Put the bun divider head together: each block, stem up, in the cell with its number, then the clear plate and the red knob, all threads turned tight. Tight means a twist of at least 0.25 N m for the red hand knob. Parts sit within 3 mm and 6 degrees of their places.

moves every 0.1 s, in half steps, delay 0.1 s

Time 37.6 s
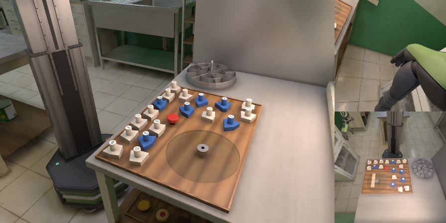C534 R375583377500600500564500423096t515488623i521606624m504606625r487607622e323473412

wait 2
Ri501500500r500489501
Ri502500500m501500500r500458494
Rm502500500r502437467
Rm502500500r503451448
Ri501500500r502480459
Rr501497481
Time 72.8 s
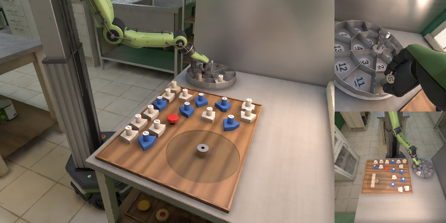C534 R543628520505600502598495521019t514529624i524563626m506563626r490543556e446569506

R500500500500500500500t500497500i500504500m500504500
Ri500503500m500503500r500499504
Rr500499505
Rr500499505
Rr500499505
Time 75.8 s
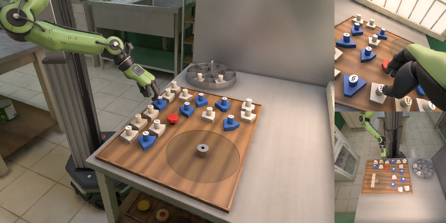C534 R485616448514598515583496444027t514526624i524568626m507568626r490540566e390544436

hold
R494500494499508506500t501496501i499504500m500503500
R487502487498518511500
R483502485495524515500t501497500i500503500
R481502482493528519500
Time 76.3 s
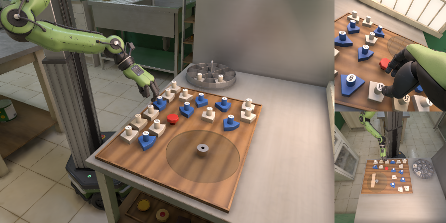C534 R483616446510599512578500438033t515523625i523571626m507571626r490540566e390546437

R478500481493530519500
R478500481493530519500
R477500479493530519500
R478500481493530519500
R478498481493530519500
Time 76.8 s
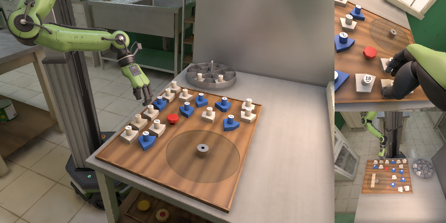C534 R476616441496600506557507418034t515522624i524572626m507571626r490540566e393550440

R478498481493530519500
R478498481493530519500
R478498481493530519500
R479498483494526516500
R484498487494520513500
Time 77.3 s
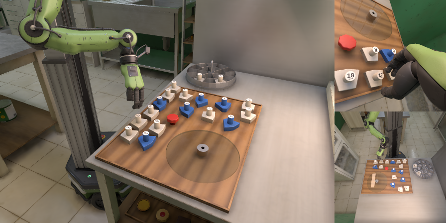C534 R470616436480598503531509405034t515522624i524572626m507571626r490540566e399555443

R490498492496512508500
hold
hold
R500498500
B500500501
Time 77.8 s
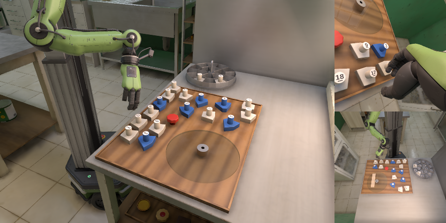C534 R468615435476597503523509403034t515522624i524572626m507571626r490540566e400556444

B500500511
B500500529
R503500501 B500500547
R504500502 B500500554
R502500503500498500500 B500500550
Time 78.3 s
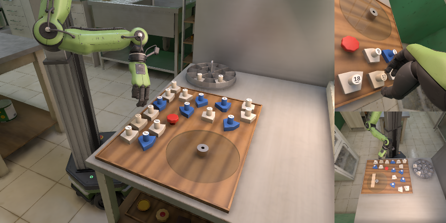C534 R479615443476597500535509407034t515522624i524572626m507571626r490540566e411556444

B500500537
R497500499500500500500 B500500518
hold
hold
R500500500
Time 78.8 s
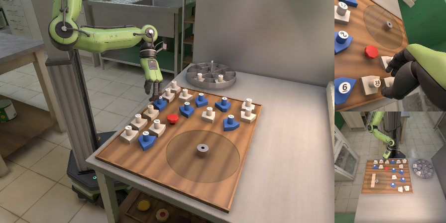C534 R485615448476597498542509410034t515522624i524572626m507571626r490540566e418556445

hold
hold
R502500503501490497500
R505500504503478493500
R507502507504470492500
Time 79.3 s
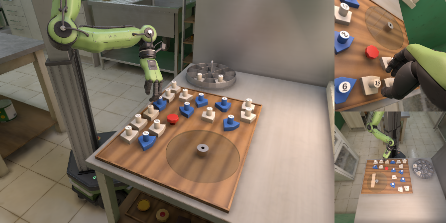C534 R486615449478598498548509413034t515522624i524572626m507571626r490540566e416554443

R507502510506466491500
R508500512505464489500
R508500512505462489500
R508500512505462489500
R507502510505464489500
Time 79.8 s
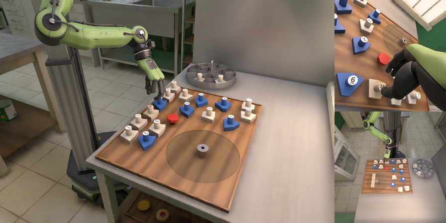C534 R488616451488599496575507434034t515522624i524572626m507571626r490540566e411547437

R508500512505464489500
R508500512503464491500
R508500512503464491500
R508500512505464489500
R505498511504468492500
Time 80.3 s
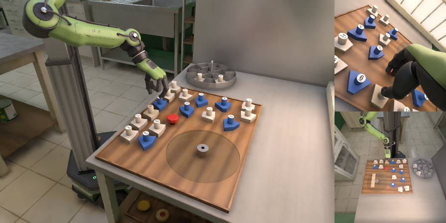C534 R491616454497600498593502463034t515522624i524572626m507571626r490540566e409538430

R503498508503474493500
R503498505502486496500
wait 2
R500500500500500500500
hold
B500500499
B500500490
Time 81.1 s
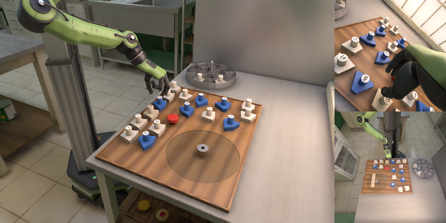C534 R492616456500600500597500475034t515522624i524572626m507571626r490540566e409535428

B500500476
B500500466
B500500471
hold
hold
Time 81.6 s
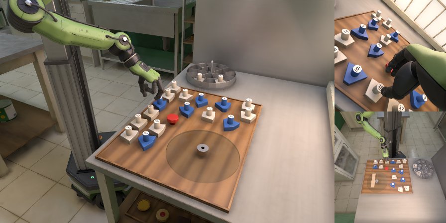C534 R484616448500600500594499467034t515522624i524572626m507571626r490540566e400535428

hold
hold
hold
hold
R500522500
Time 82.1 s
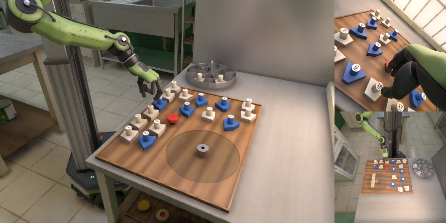C534 R485616449500600499594500467034t515522624i524572626m507571626r490540566e401535428

R500544500
R498552501
R500546500
R500538500500500500500
R500528500
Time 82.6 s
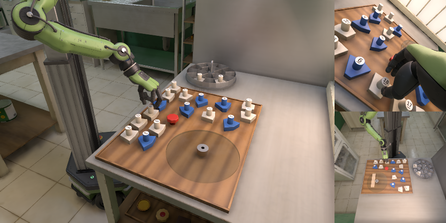C534 R485626449500600500595500467034t515522624i524572626m507571626r490540566e398546437

R500516500
hold
hold
R500498500500500500500
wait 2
Rt500509500i500494500m500494500
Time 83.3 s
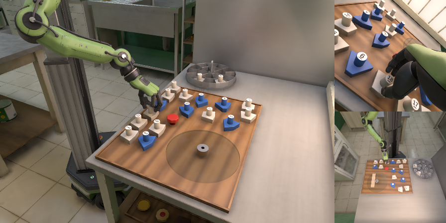C534 R485629449500600500595500467034t515522624i524572626m507571626r490540566e398547439

Rt500511500
Rt500505500i500494500m500494500
Rt500504500i500494500m500494500
Rt500503499i499497499m500497499
Rt501510497i499495498m499495497r500501498
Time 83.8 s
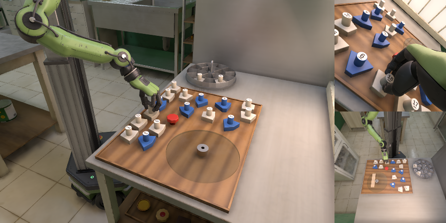C534 R485629449500600500595500467019t515530625i524564626m507563626r490540566e398547439

Rt501517494i499493497m499493496r500500497
Rr500500497
R501484502i499492498m500493497r500500497
R501456502r500500497
R508430502499500498500r500500497
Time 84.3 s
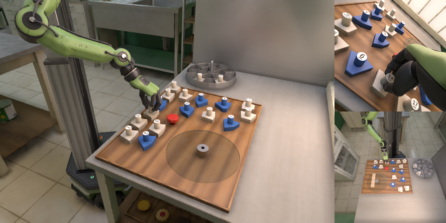C534 R485627449500600500594500467015t515533624i524563625m506563625r490541562e398544436

R523418502498502497500r500501497
R546428501496506493500
R574452499492510491500r500501497
R596476497491514489500
R604492494492514491500
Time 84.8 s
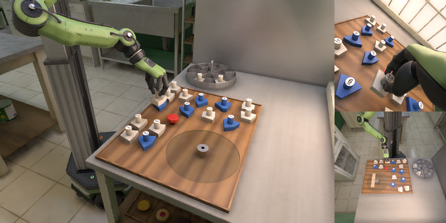C534 R497610448506600495592493462015t515533624i524563625m506563625r490542557e407544433

R605498493494512494500r500501499
R605502493496512498500
R607500492499510498500
R606498490500510500500
R605494489499510503500
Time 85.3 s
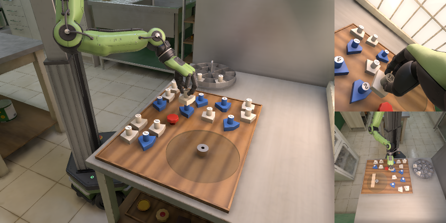C534 R525611446508599491587489453015t515533624i524563625m506563625r490543556e430561450

R604494487501508504500
R604496487503508505500
R604498487506508506500
R592500487506506506500
R572504489505504504500
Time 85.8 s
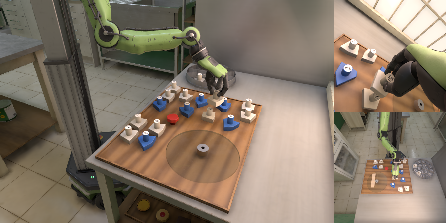C534 R553610444502600494584495446015t515533624i524563625m506563625r490543556e460559462

R545504492504502502500
R518500495
hold
hold
hold
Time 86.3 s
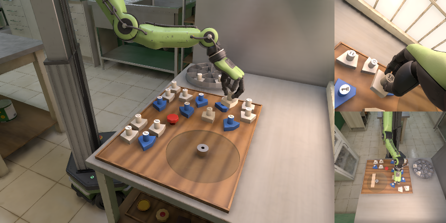C534 R561611443500600496583498444015t515533624i524563625m506563625r490543556e467556464

R500500500
hold
R500500500 B500500508
B500500521
R502498503 B500500537
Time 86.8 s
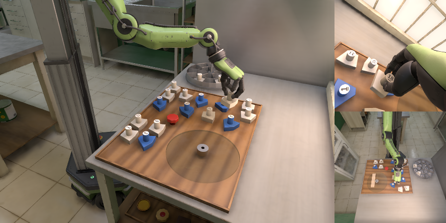C534 R562611444500600496584498446015t515533624i524563625m506563625r490543556e469556466

Ri498491497m500493498 B500500550
B500500561
R501498502 B500500568
B500500573
B500500573
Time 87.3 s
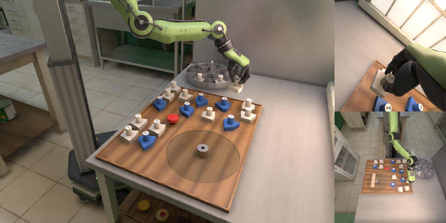C534 R578611481501600497593498464016t515533624i524563625m506563625r490543556e483556483

R498500501 B500500570
B500500563
B500500554
B500500542
B500500528
